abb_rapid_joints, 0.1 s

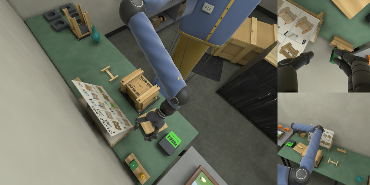R joints 96 15 -112 83 -71 -34 67, 999 -74 283, 61 -25 -75, 6 96 -27, 62, tips 0 -43 177, 15 42 178, -15 41 178. Torso joints 868. Base. Camera 1121 -85 1059, -40 -15 -90, -47 88 6
MoveAbsJ [95.7,15.3,-111.6,83.2,-71.4,-33.7,66.5], vmax, fine, tool0;
g_MoveTo 62.1;
Set_thumb [0.0,-43.1,176.6];
Set_index [15.2,41.5,178.2];
Set_middle [-15.2,41.4,178.0];
Set_torso [867.7];
Set_base [0.0,0.0,0.0];

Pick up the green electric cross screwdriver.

MoveAbsJ [93.2,10.9,-110.8,73.3,-67.4,-36.6,70.5], vmax, fine, tool0;
Set_thumb [0.0,-43.2,176.6];
Set_index [15.2,41.5,178.1];
Set_middle [-15.2,41.3,178.0];
